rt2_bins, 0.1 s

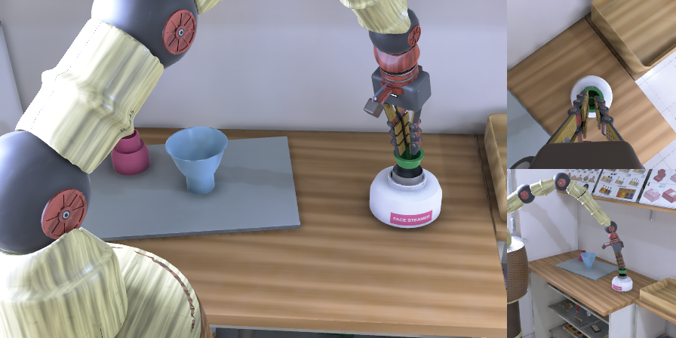R 722 -388 164, 25 -14 -96, -49 -87 -1, 11. Base. Camera -569 -384 1013, 80 18 -58, 19 -98 -5

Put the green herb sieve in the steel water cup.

0 128 128 126 129 130 127 255 128 128 128
